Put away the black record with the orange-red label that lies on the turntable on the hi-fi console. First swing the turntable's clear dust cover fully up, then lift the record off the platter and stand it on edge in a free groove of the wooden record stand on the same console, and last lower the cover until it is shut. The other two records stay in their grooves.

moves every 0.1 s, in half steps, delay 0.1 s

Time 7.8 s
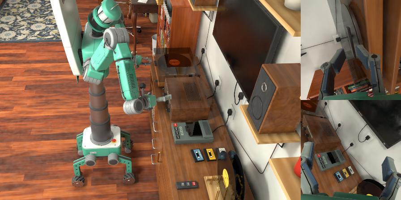C541 R526750547564526572576463446116e468677563 L518860787597524509476597498024e445775822

L535506501
L516500502
hold
hold
hold
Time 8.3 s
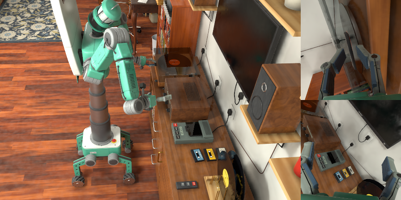C541 R526750547564526572576463446116e468677563 L526862788597525509475597498024e450776820

hold
hold
hold
L498498498
hold
hold
hold
L498496500500500500476
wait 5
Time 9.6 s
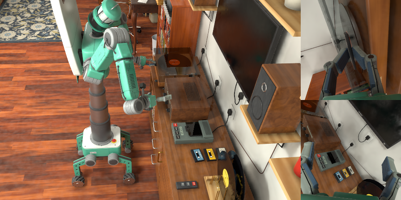C541 R526750547564526572576463446116e468677563 L526862788596525509475597498007e450776820

L500486500500500502500
L504464499499500506500
L510436501499500510500e461456524
L519412503498500514500
L525398504498500516500
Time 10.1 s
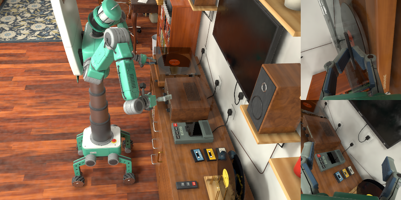C541 R526750547564526572576463446116e468677563 L527856788595529509471596497007e446771823

L533396505499500518500
L539400504499500518500
L545402505498500516500
L552404507498500516500
L555406506498500516500
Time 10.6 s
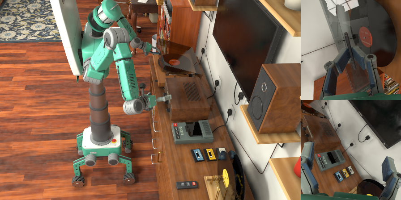C541 R526750546564526572576463446116e468677563 L535832789589545508455589496007e433757827

L562410507499500518500
L566414507501500518500
L570420508501500518500e550446485
L574426507499500518500
L578430509499500518500
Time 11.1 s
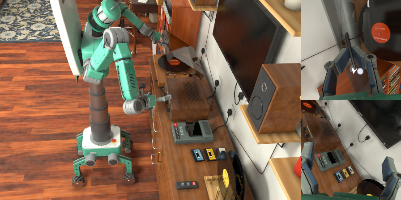C541 R526750546564526572576463446116e468677563 L550810790580560507440580494007e439745826

L582434510501500518500
L586440510501500518500
L589446511500500516500e581446446
L593452511500500516500e583466443
L593458511500500516500
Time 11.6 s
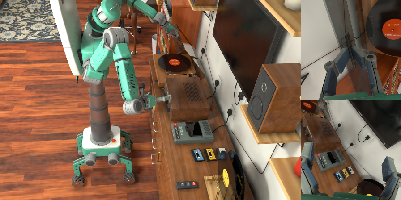C541 R526750546564526572576463446116e468677563 L571793792568573506427568493007e458727815

L593466511500500516500
L588472509500500514500
L576480509500500512500
L560488507499500508500
L537494505499500504500
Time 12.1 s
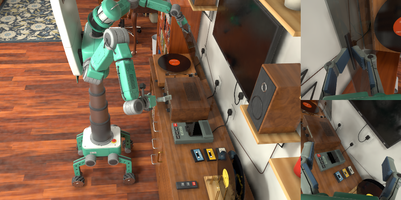C541 R526750546564526572576463446116e468677563 L594784794555583505417556492007e480727798

hold
L502502502
hold
hold
L502502502500500498517
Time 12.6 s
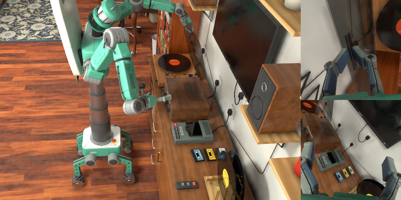C541 R526750546564526572576463446116e468677563 L598783794553585505416553492007e485729794

hold
hold
hold
hold
hold
L488486500
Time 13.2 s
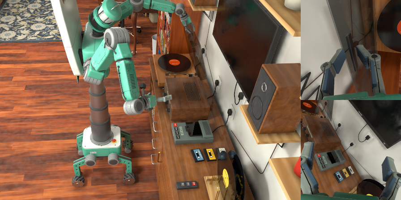C541 R526750546564526572576463446116e468677563 L599784794554584505416554492025e485729794

L474466500
L449452497501500496500
L421452495503500490500
L400468496503500481500
L390488496502500475500
